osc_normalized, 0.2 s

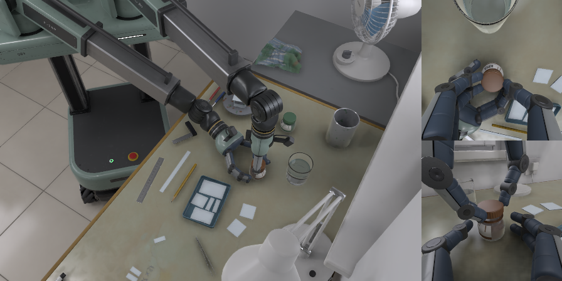R 687 441 21, 84 49 -23, 51 -86 0, 65, tips 0 -42 146, 12 40 147, -12 40 147. L 691 444 62, 0 1 -100, 90 -44 0, 32, tips 0 28 146, 12 -22 146, -12 -21 146. Camera 1259 185 1018, -57 12 -81, 22 97 -1

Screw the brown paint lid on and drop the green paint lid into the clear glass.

[0.000, 0.000, 0.000, 0.000, 0.000, 0.000, 0.06, 0.000, 0.032, 0.000, 0.000, -0.035, 0.000, 0.000, -0.035, 0.000, 0.002, 0.004, -0.009, 0.000, 0.000, 0.000, 0.72, 0.000, 0.021, 0.011, 0.000, -0.014, 0.009, 0.000, -0.011, 0.003]
